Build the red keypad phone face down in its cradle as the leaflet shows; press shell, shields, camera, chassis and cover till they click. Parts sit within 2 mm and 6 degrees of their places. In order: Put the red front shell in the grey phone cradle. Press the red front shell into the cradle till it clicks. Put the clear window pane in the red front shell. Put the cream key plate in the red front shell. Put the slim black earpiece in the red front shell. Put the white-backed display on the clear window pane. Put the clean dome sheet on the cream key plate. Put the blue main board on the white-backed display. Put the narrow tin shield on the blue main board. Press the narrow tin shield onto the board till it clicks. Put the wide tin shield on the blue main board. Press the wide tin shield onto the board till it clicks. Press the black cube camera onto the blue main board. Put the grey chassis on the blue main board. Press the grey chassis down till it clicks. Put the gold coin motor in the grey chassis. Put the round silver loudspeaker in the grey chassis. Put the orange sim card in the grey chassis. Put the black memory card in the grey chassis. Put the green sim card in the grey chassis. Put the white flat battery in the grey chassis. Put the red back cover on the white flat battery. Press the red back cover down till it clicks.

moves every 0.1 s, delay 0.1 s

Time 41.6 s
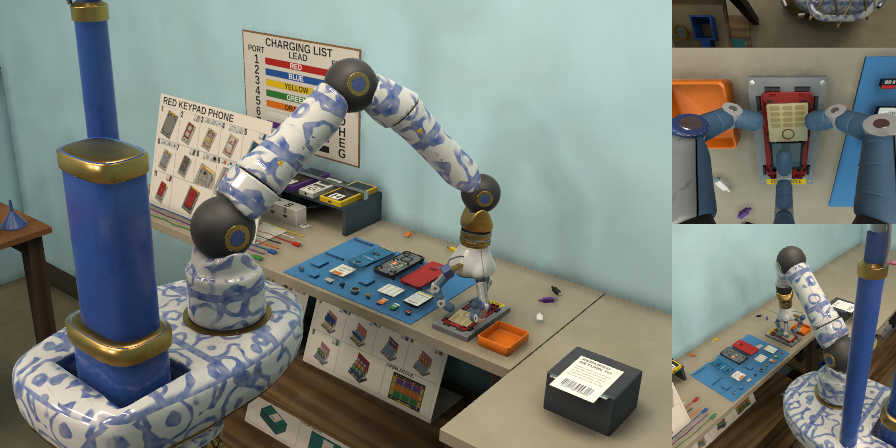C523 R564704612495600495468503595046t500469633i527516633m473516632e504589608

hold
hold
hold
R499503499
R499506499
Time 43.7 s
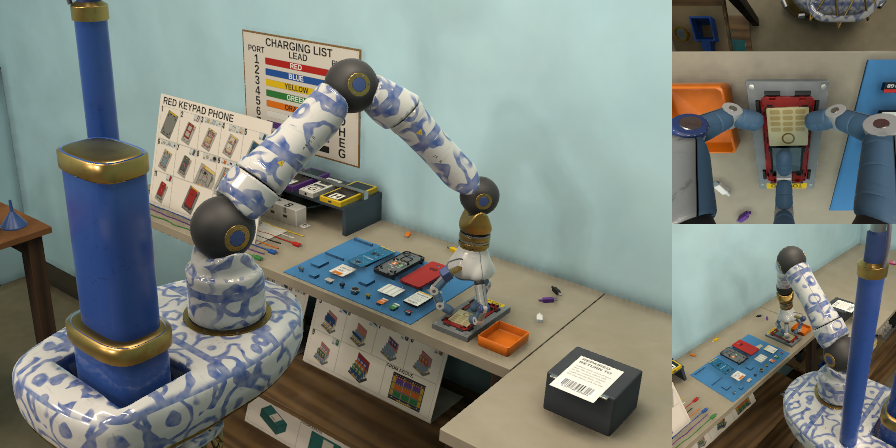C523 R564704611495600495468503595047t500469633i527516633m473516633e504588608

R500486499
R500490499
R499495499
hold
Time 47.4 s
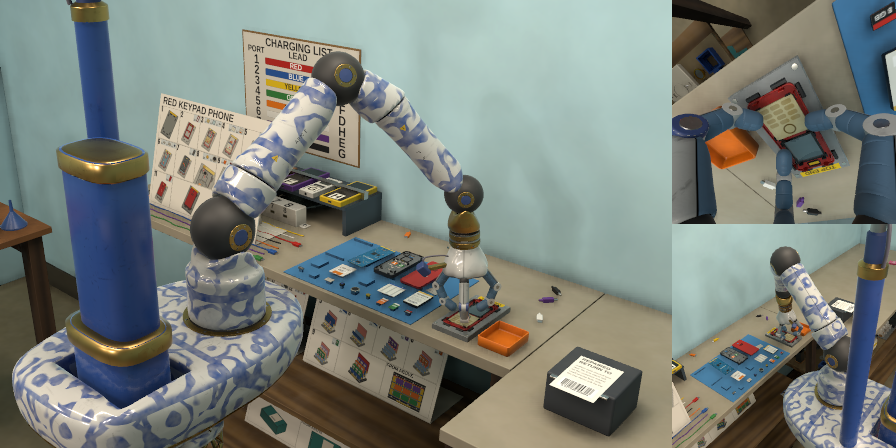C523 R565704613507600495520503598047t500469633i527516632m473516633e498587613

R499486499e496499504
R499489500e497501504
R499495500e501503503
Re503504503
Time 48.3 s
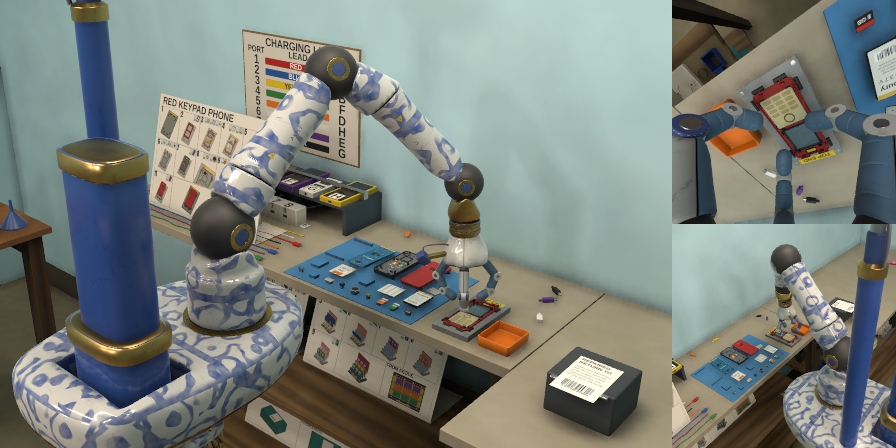C523 R563699614507600496522503598045t500470633i526515632m474515632e495584613

R464499524502519500500t500512500i490494500m510494500
R454500531502524500500t500511500i490494500m510494500e469495522
R450500533502526500500t500500498i497498498m503498498e464496523
R447500535502527500500t500505495i490494493m510494493e462496521
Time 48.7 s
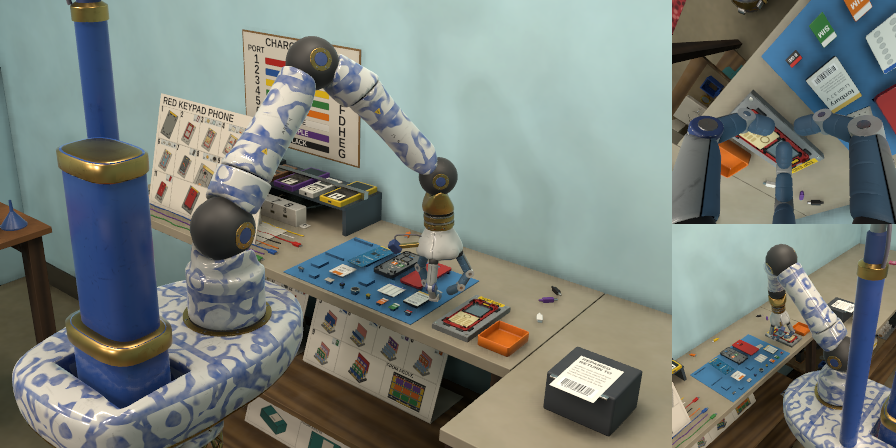C523 R547699625506600496550500586018t500484633i515508633m485509633e481580620

R448499535503527500500t500501500i498499500m502499500e463497518
R448499535503528501500
R448499535502527501500t500501503
R448500535502527501500t500505497i493496496m507496496
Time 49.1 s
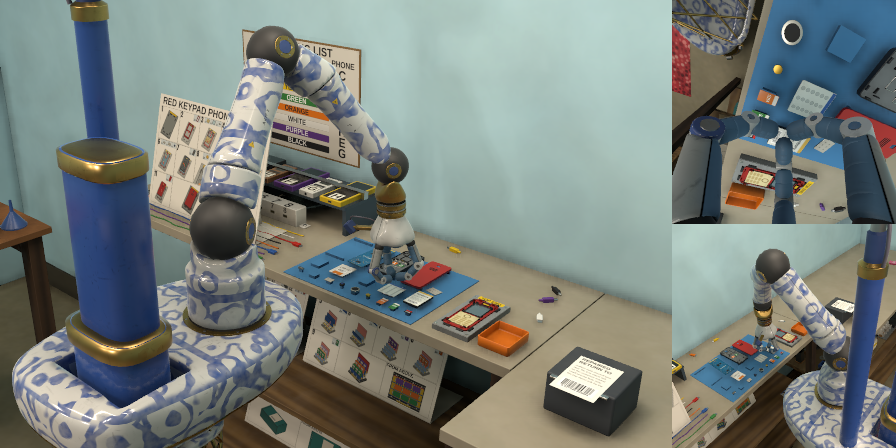C523 R523699640504600498581498558012t500485632i511507632m488507632e462578625

R448500535502528501500t500501501i500500501m500500501
R448499535502528501500t500500501
R447499535502528501500e460510511
R449500534502527501500m498501501e461512510
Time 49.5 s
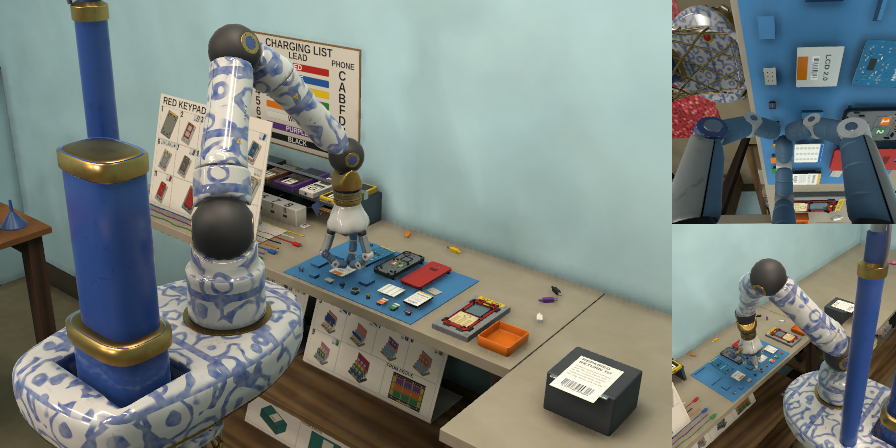C523 R500698656502600499598498520009t500487633i510506632m489506632e444579628

R452501533502525501500e465513508
R462502526502520501500e474512508
R473503518502515501500
R485504510501508501500
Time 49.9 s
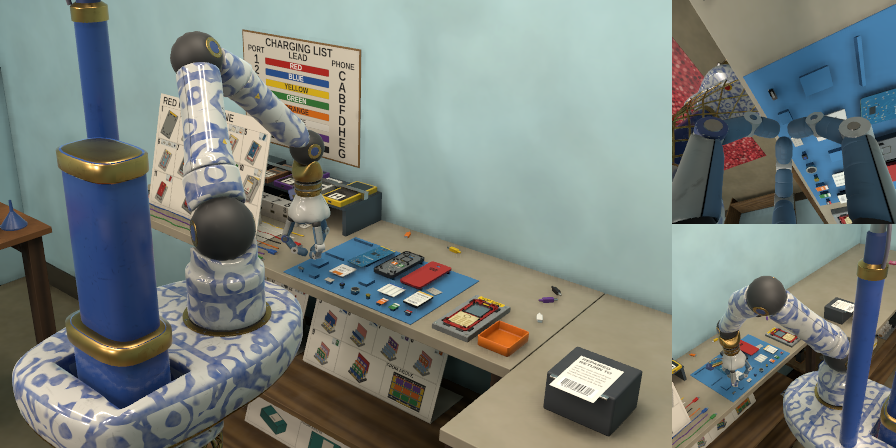C523 R481699668501600500599499486011t500486633i511506633m488507633e431583630

R495503502
R499502499
hold
hold
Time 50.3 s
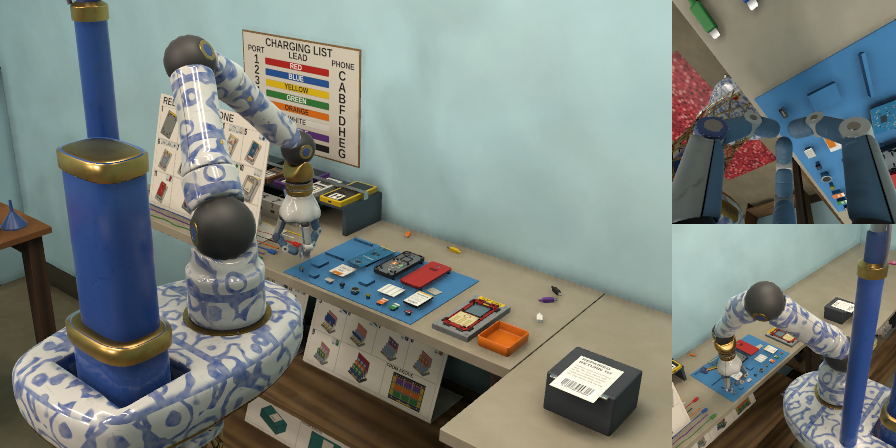C523 R478700670500600500598500482011t500486633i511506633m488507633e430583630

R499499499500501500500
hold
hold
R499505499
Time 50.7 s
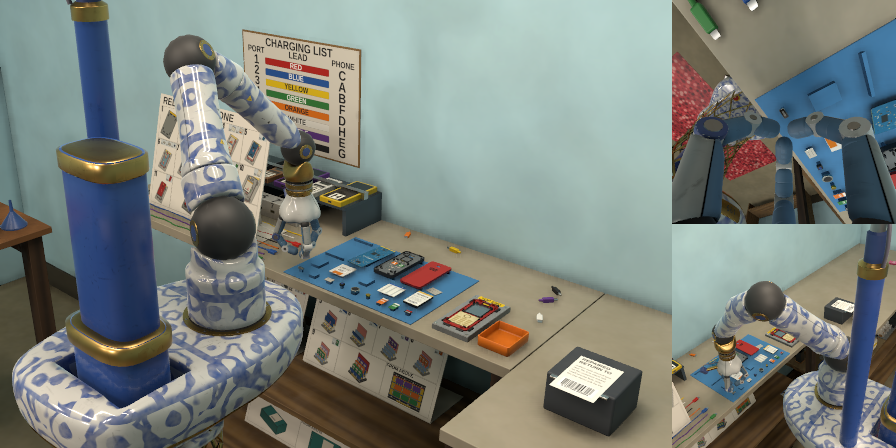C523 R478700670500600500598500481011t500486633i511506633m488507633e430583630

R498511498
R498514498
R498514498
R498513499
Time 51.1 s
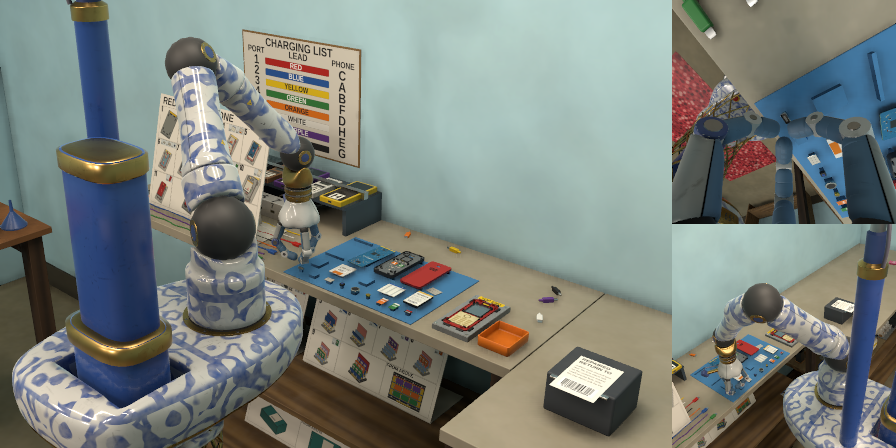C523 R478705670500600500598500481011t500486633i511507633m488507633e431586633

R499510499
R500506499
R500503499
R499501499
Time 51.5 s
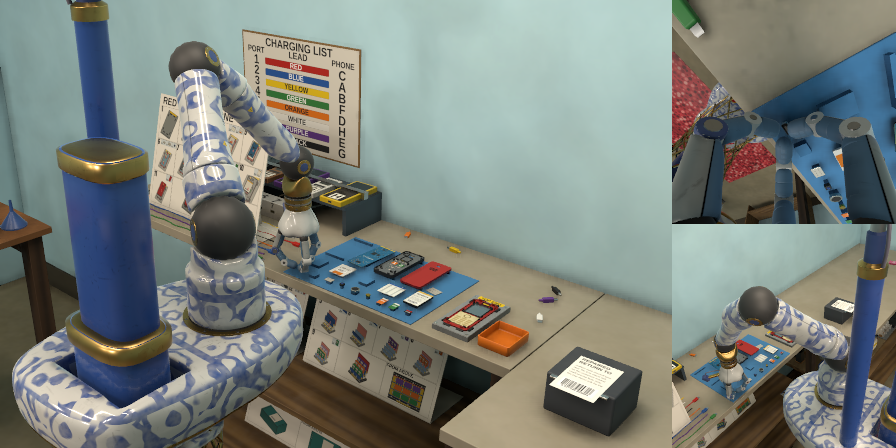C523 R478709670500600500598500481011t500486633i511507633m488507633e432587635

hold
R499500499t500503500i497499500m503498500
Rt500505500i496497500m505497500
Rt500505500i495497500
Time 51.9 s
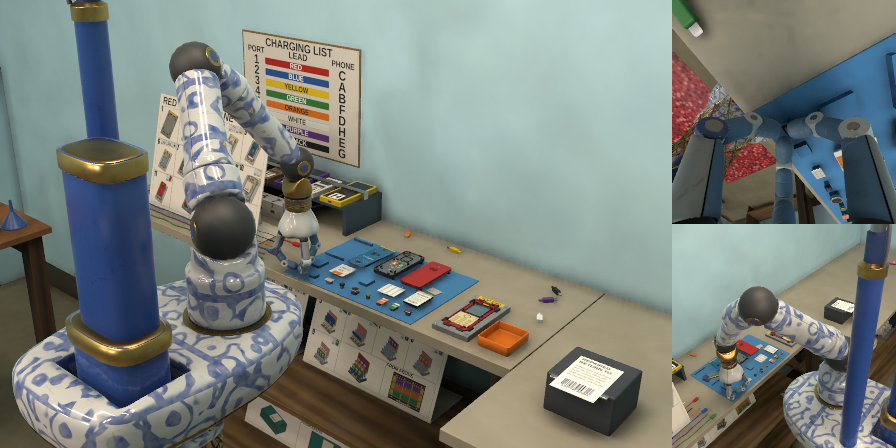C523 R477709670500600500598500481007t500489633i510506633m490506633e432587635

Rt500501499i499499499m501500499
Rt500503497i497498497m504498496
Ri496497496
hold
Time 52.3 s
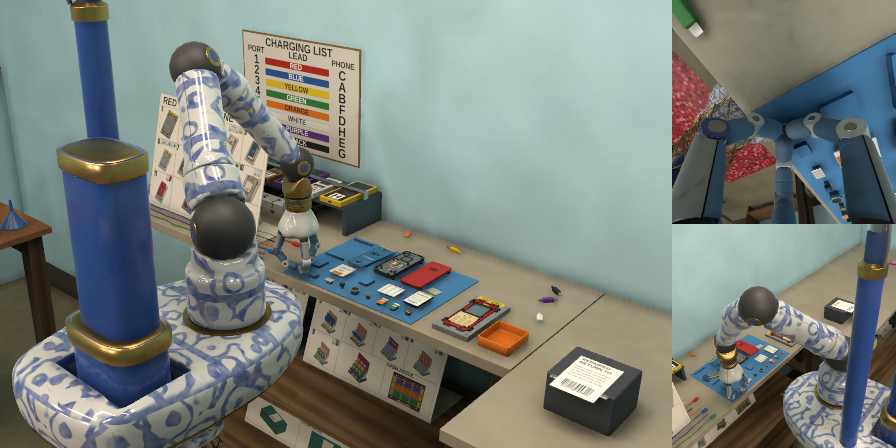C523 R477709670500600500598500481007t500489633i509506633m490506633e432587635

Ri496498497
hold
hold
R499495499
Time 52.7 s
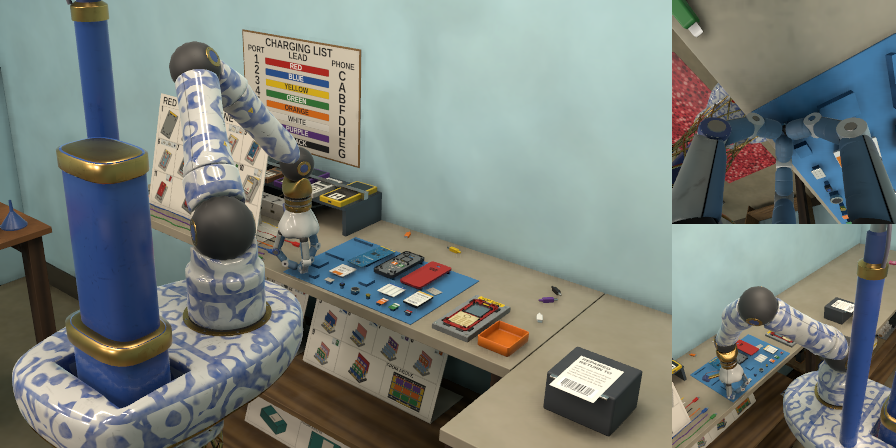C523 R477709670500600500598500481007t500489633i509506633m490506633e432587635

R500490499500501501500
R506486496
R515485492500500500500
R530489485e517499503
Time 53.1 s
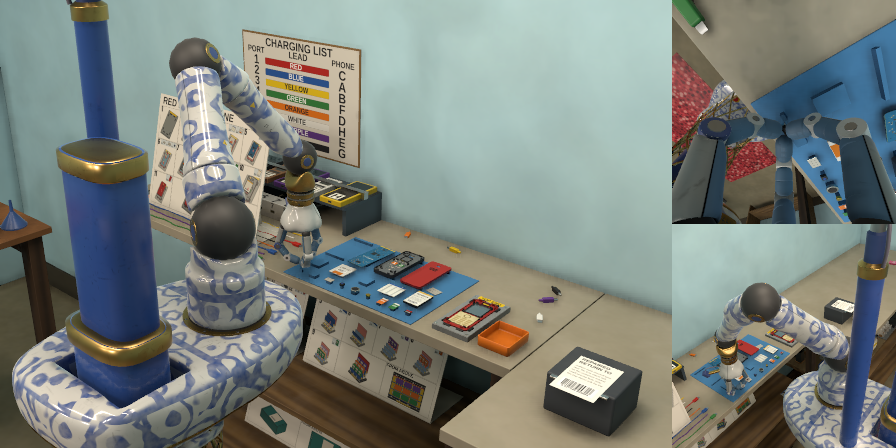C523 R481704668499600500598501480007t500489633i509506633m490506633e433584632

R544494479
R552498475
R556499473
R557500472e541510510
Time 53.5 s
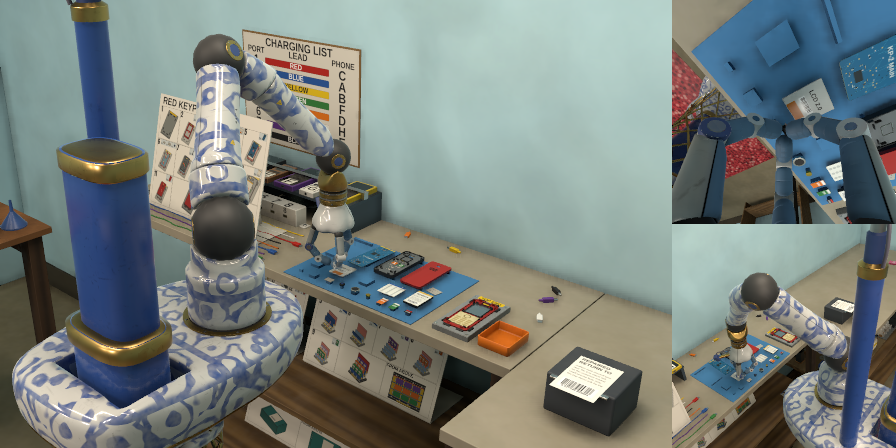C523 R503702659499600501598501480007t500489633i509506633m490506633e448584634

R557500472500500499500e541512510
R557500472e544513507
R557500472e545515505
R557500472e546518503
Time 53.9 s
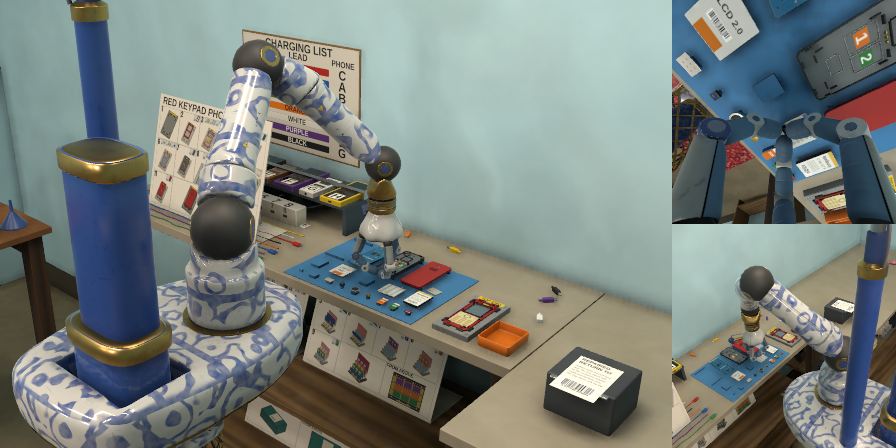C523 R529702647499600501598501480007t500489633i509506633m490506633e466588636

R556500473e545520500
R557500473e546522497
R557500473e546523494
R556501473500499499500e546525492
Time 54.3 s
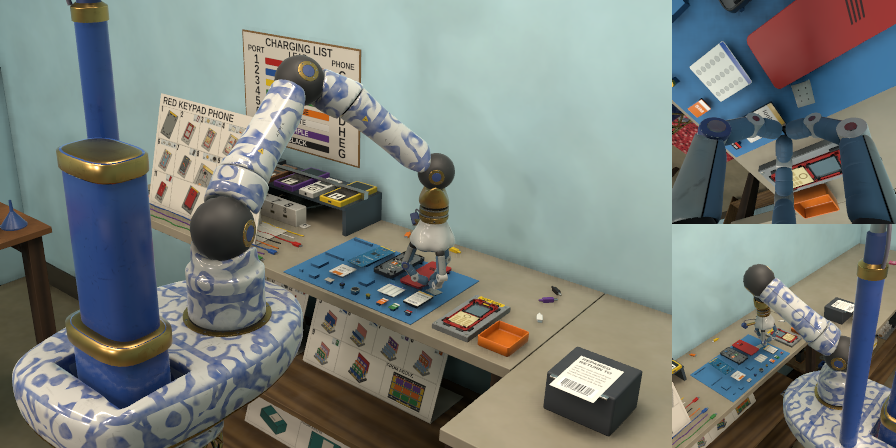C523 R555702636499600501598501480007t500489633i509506633m490506633e486596634

R553503474e544527490
R542507479e536526490
R530509486e527523492
R516508493501500498500e515516497
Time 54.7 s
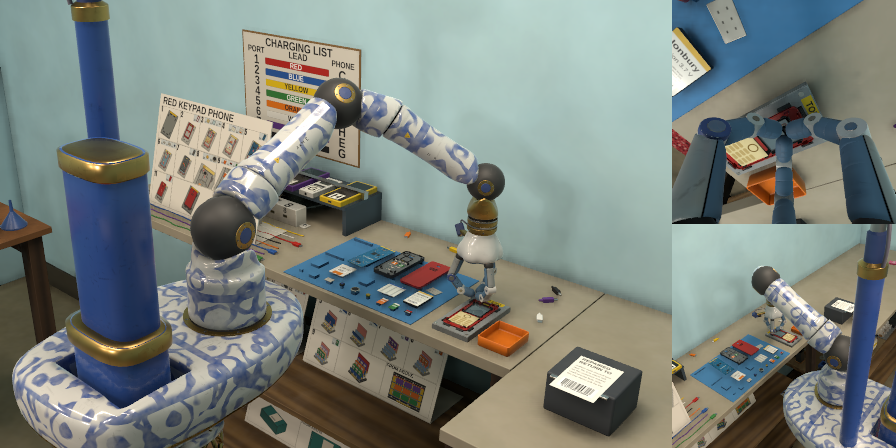C523 R575705627499600500598501481007t500489633i509506633m490506633e502605629

R505507497
R499504499
hold
hold
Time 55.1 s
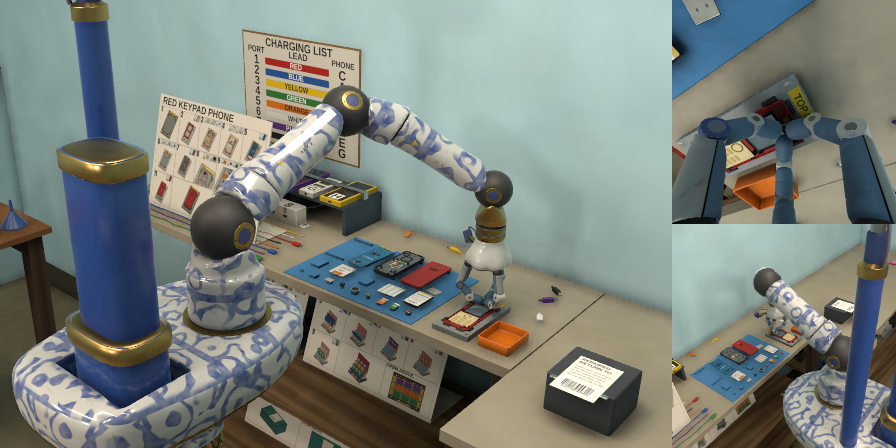C523 R576706627501600501598500481007t500489633i509506633m490506633e503606629

R499500500i496498498m504497496
hold
R499502500
R499503501
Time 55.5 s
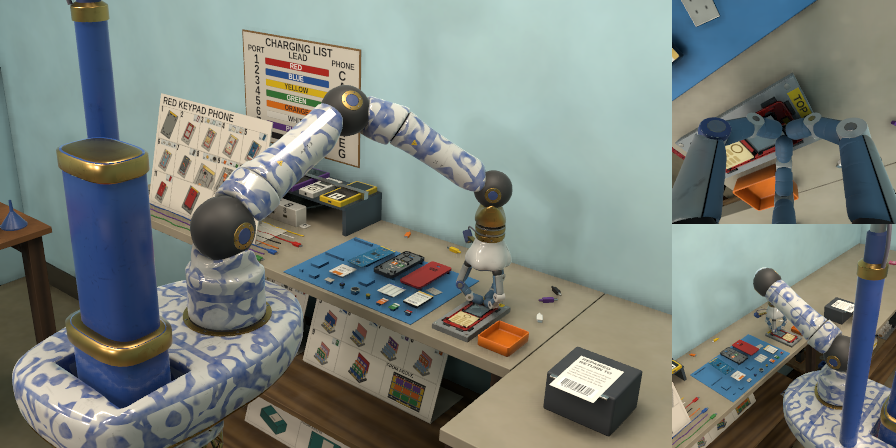C523 R576707627501600501598499481007t500489633i509506633m490506633e503607629

R500502501
R500501501
R499501500
hold
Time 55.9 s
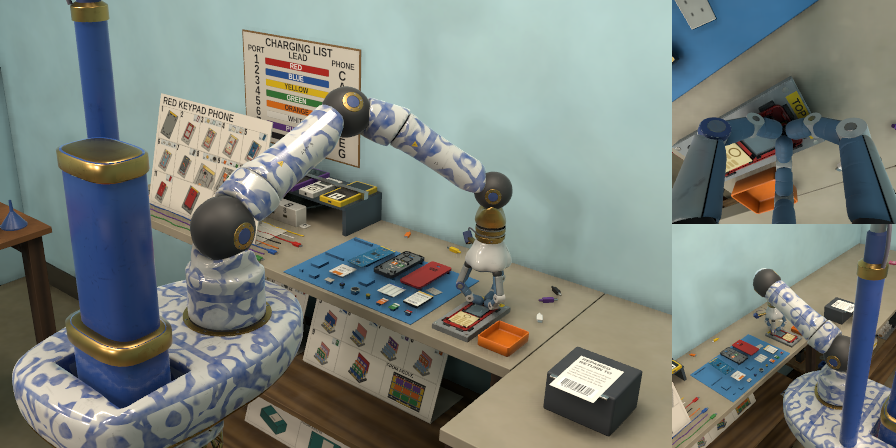C523 R576707627501600501598499481007t500489633i509506633m490506633e503607629

hold
hold
hold
hold
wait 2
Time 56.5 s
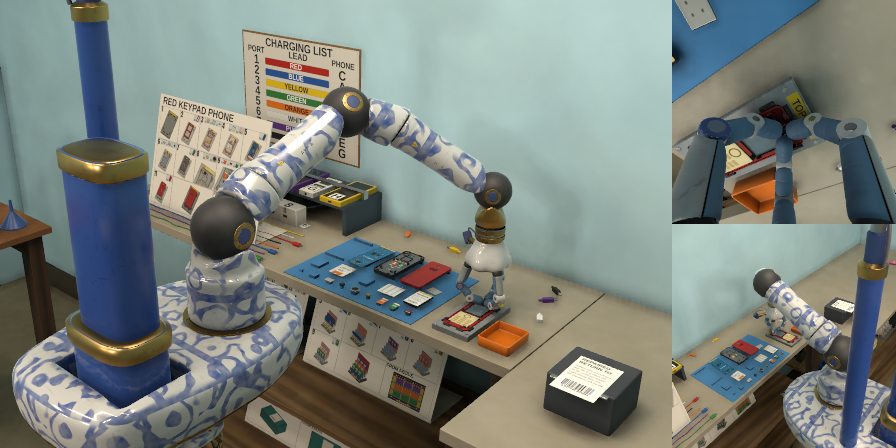C523 R576707627501600501598499481007t500489633i509506633m490506633e503607629

Rt500502499i498499499m502498499
Rt500500501i499500500m501500500
Rt500499500i501500500m499501500
Rt500498500i502501500m498501500
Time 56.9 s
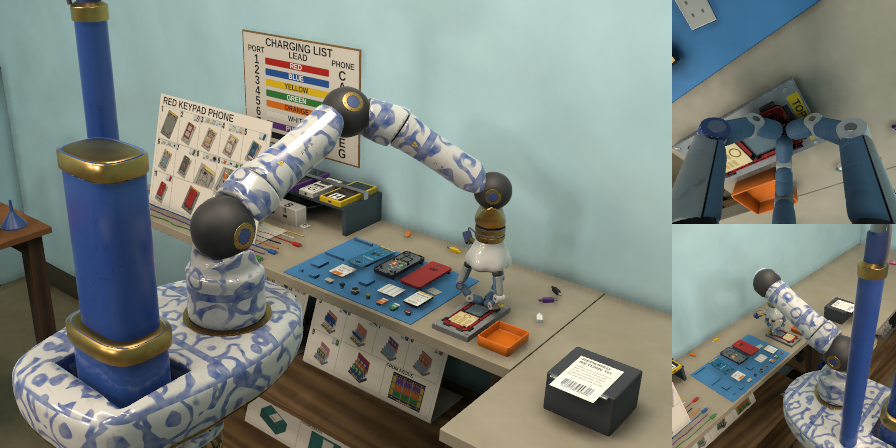C523 R576707627501600501598499481007t500489633i509506633m490506633e503607629

Rt500496500i503501500m497501500
Ri503502500m497502500
Rt500496501
Rm497502501
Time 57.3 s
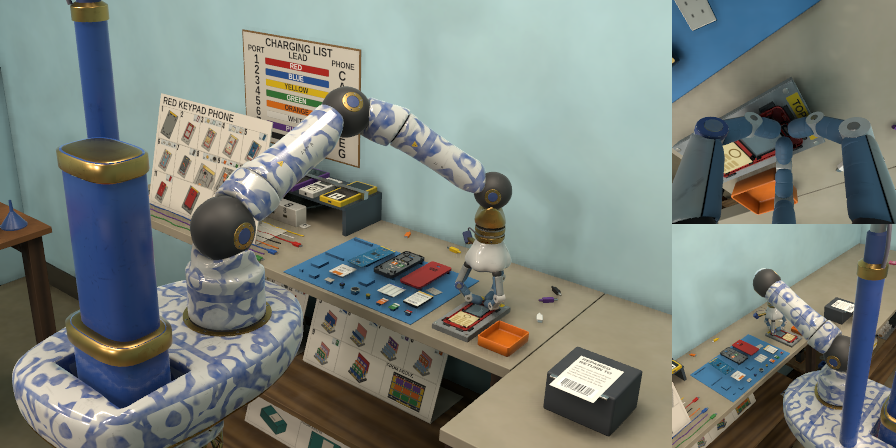C523 R576708628501600501598499481012t500486632i512507633m487507632e503607629

R500499499m499501500
R500498499t500498501m499500500
R499498499m501499500
R499497500t500501500
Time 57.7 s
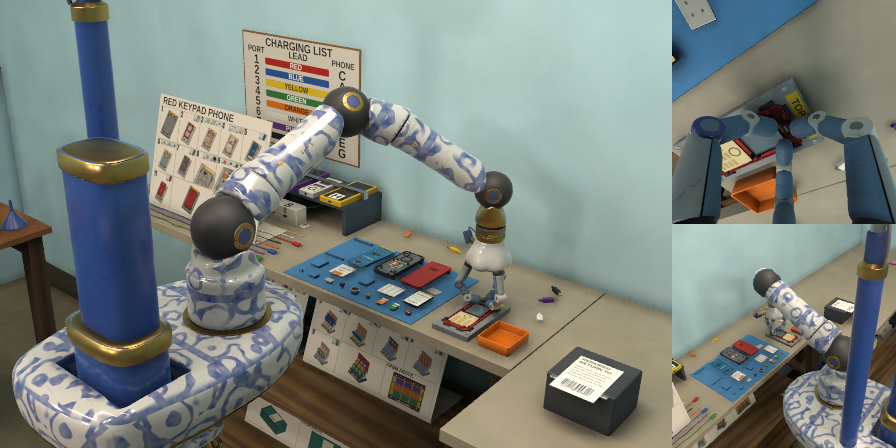C523 R576707627501600501598499481016t500484633i513508633m486508633e503607629

hold
R499499499
Ri500500499
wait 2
R499496499
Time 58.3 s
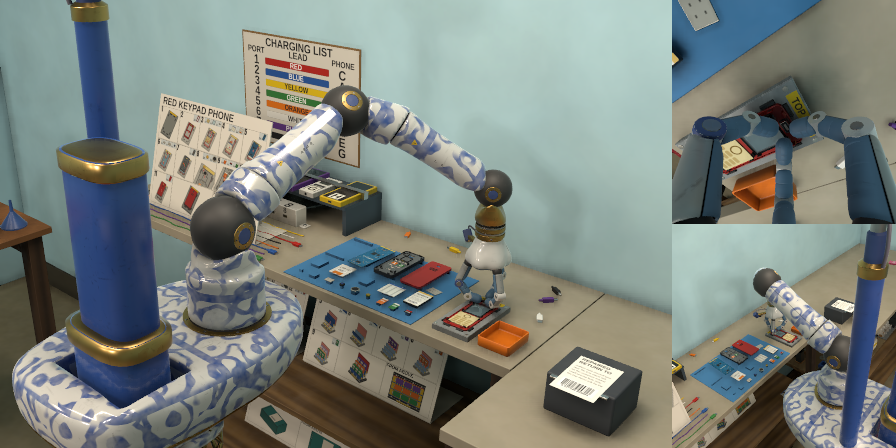C523 R576706628501600501598499481014t500485633i513508632m487508633e503607629

R499493499500499500500t500497499i503501500m498501500
R498491500500497500500t500492499i507504500m493504500
R495491502500494500500t500486501i512506500m488507500
R487494506500485500500t500484503i514508503m485509503
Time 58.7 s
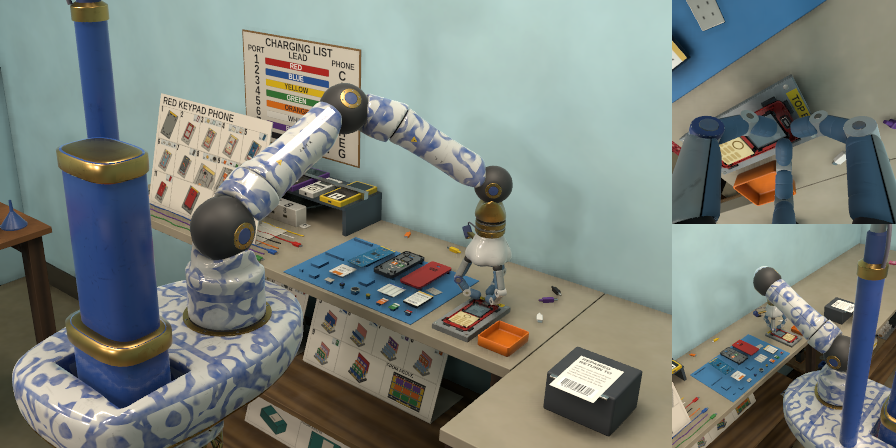C523 R576703628501600501599499484023t500480632i517510632m483510633e501604628

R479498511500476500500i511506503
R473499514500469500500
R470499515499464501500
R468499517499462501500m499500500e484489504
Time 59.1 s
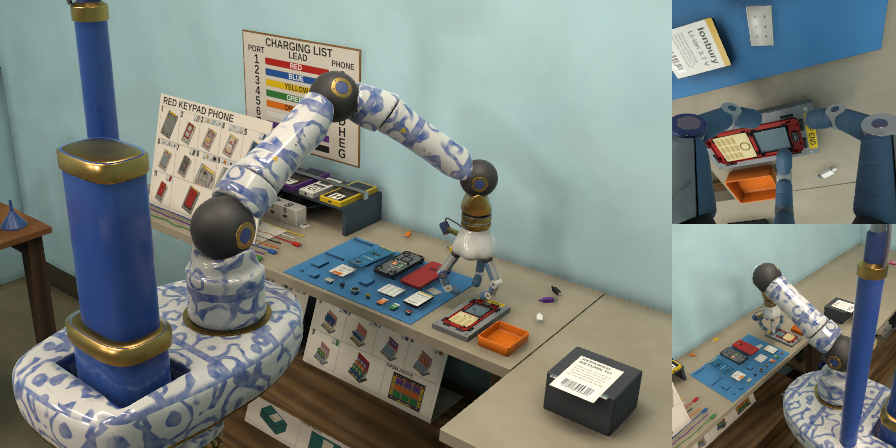C523 R566702633501600502597499524052t500466635i529517635m471517635e494596628

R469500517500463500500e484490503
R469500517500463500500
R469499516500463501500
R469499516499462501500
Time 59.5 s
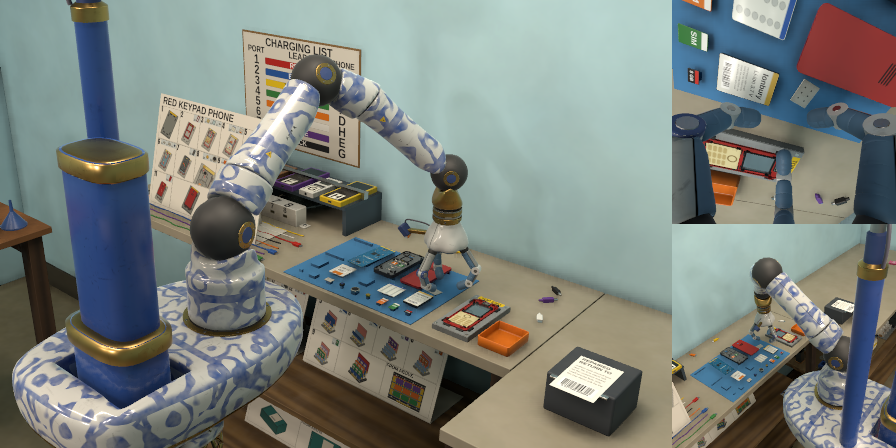C523 R553702641501600502568498573052t500466635i529517635m470517635e487589627

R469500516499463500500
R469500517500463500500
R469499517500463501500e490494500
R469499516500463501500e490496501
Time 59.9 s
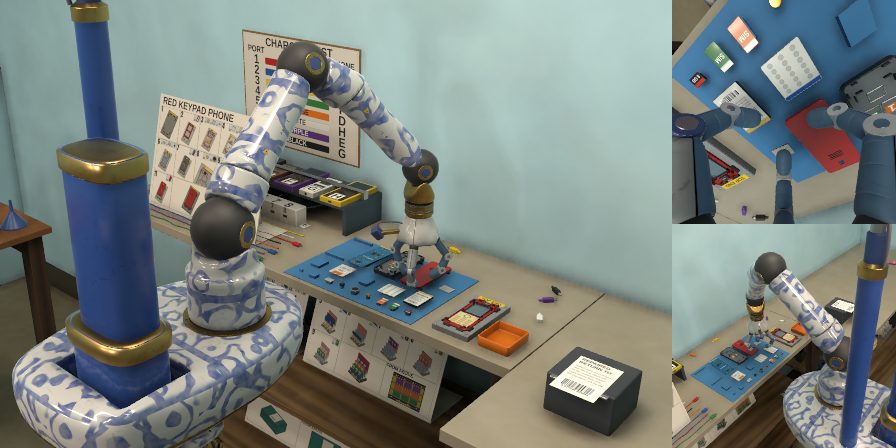C523 R539702648501600501517499599052t500466635i529517635m470517635e481584625

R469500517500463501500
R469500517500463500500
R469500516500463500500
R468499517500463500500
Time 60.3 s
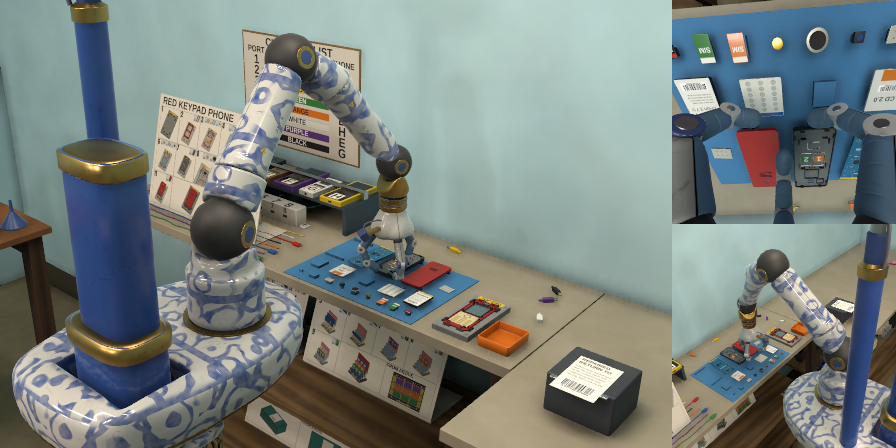C523 R525702656500600501460499592052t500466635i529517635m470517635e476580623

R469499517500463501500
R469500516500463501500
R469500516500464500500
R471499515500466500500e494501506
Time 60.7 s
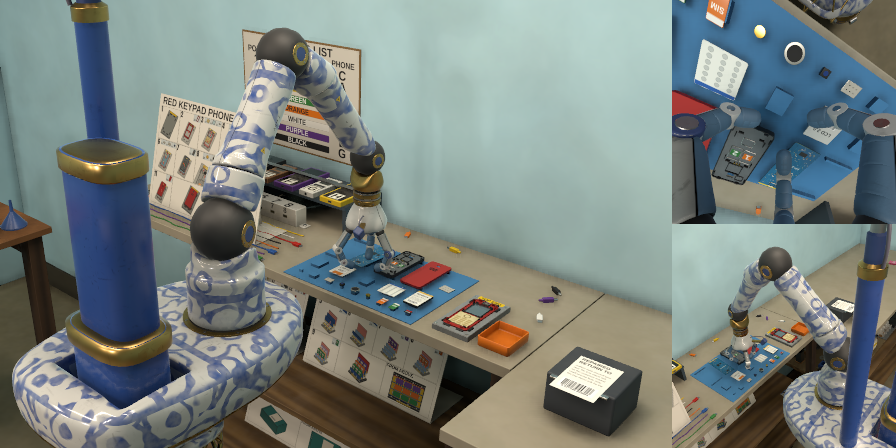C523 R512702663500600501417499556052t500466635i529517635m470517635e473578622

R475500513500471500500
R484500508500481500500
R491500504501490501500
R496500501501496501500
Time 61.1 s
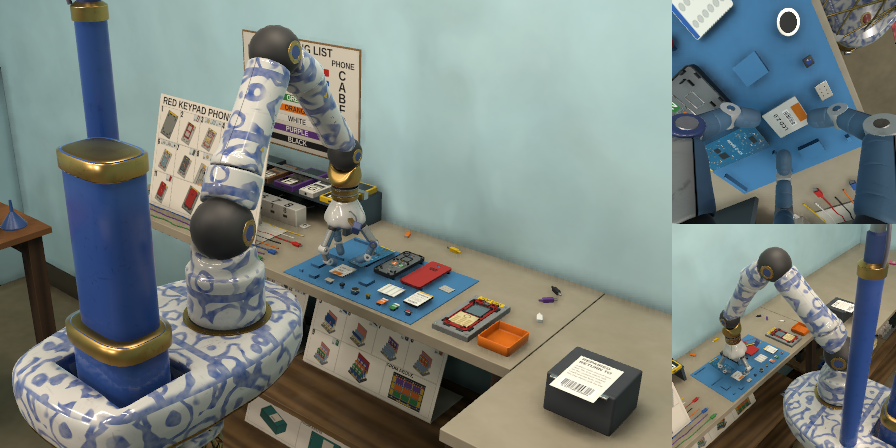C523 R503701668500600501402500521052t500466635i529517635m470517635e471577622

R499500500500499500500
hold
hold
hold
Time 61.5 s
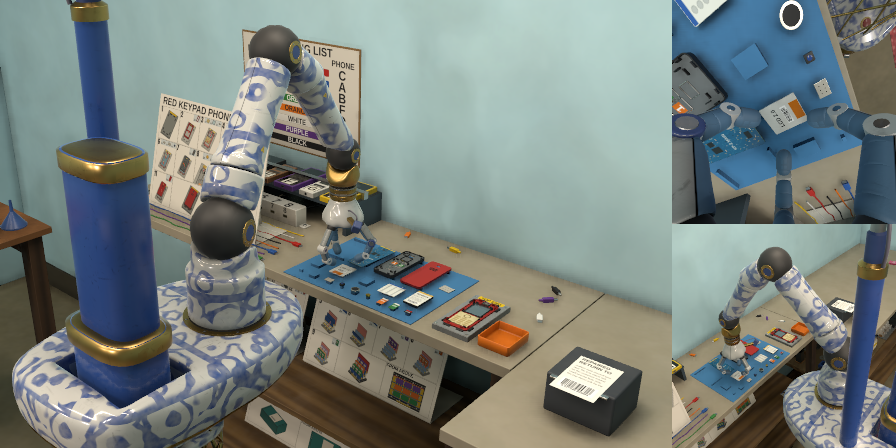C523 R502701668500600501402499519052t500466635i529517635m470517635e471577622

hold
R499504499
R499509498
R499512499
R499512499
